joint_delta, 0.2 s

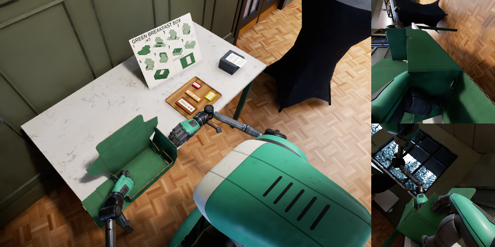R joints 8 44 -10 89 134 -75 -101, 418 -187 874, 17 77 -62, 2 63 78, 61, tips 15 9 124, 21 84 125, 5 86 125, -13 85 122, -27 86 109. L joints 28 46 -45 103 70 -33 -87, 517 103 806, 72 -10 -69, 14 99 0, 0, tips 20 -39 124, 24 -52 123, 8 -50 122, -13 -70 122, -27 -71 109. Torso joints 264. Base. Camera 97 207 1864, 31 -43 -85, -78 -62 3

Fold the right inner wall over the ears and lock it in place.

R532483462515485526556501t500501500i500500500m499500499r500500500l500500500 L498495493486507501487500t507470485i495516492m498507495r500500500l500500500
